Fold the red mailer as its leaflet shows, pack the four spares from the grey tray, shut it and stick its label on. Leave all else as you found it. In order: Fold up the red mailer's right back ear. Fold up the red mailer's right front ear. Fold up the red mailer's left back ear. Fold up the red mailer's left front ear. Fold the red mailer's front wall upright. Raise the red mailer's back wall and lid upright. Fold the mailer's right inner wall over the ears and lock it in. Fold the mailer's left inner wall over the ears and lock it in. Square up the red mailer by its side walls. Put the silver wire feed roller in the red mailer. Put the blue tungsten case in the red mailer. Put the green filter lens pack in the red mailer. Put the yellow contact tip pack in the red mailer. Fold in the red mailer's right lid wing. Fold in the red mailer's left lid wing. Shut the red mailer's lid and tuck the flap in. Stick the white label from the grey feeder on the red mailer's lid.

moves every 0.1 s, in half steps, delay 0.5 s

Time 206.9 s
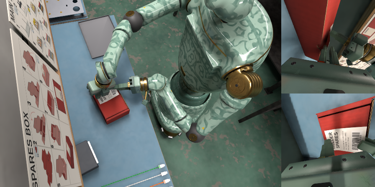C566 R472728345478597487583526549000e509682420 L490724355402520492481402489010e589731307

L490526491505500489500
L496508495
hold
hold
R501504503
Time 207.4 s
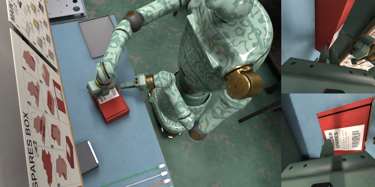C566 R472728345478597487583526549000e509682420 L498729359406535495467408481010e594734310

R513504509
R527504518
R536506522
R535506523
R538506523
R538506523
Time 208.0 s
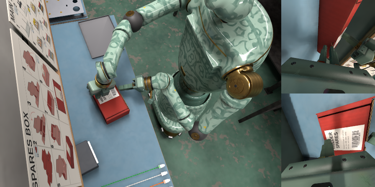C566 R472728345478597486583526549000e509682420 L497732358408538495464409479010e593734310

R536506525
R536504522
R536504522
R534504521
R522504515
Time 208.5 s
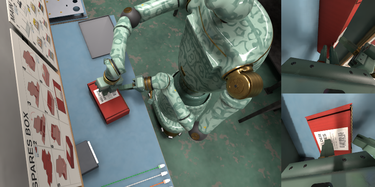C566 R481728350477596486583527549000e506685427 L498732358408538495464409479010e594734309

hold
R502502504
hold
R501496503 L502496497501500498500
R498462511 L522476481504500493500
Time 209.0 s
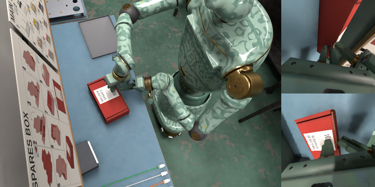C566 R489729355477596486583527549000e505686433 L498732358408538495464409479010e594734309

R491424520500502500522 L543452464509500487511
R483420544 L548440450513498477500e507492478
R472440570501500498534 L542440441515500474539e493488481
R466458586 L536446435516500472500e488486478
R463466591500500500528 L535450430517500471528e483480472
R465468592 L535452427516500472500e479468459
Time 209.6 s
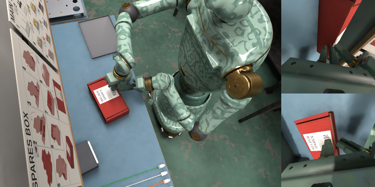C566 R489726356478597487583526549000e504684435 L499730356408540496462410478010e594734308

R465470587 L535456430515500474500
R480482554 L523474455510500482500
R492494519
L501498496
R500500500
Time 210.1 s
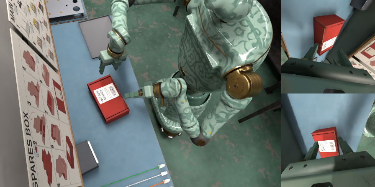C566 R482711374478597486584526548077e500675451 L510715341420560503443425467077e594730302

hold
hold
hold
L502500501
hold
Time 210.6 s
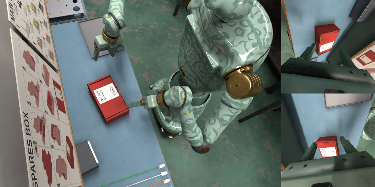C566 R478707386478597486583526548077e500673462 L515709331428569508434435462077e592724294

hold
hold
hold
hold
hold
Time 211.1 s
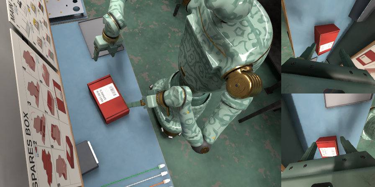C566 R478707386478597487584526548077e500673462 L515709331428569507434435462077e592724294

hold
hold
hold
hold
hold
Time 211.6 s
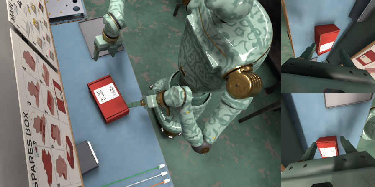C566 R478707386478597487584526548077e500673462 L515709331428569507434435462077e592724294

done
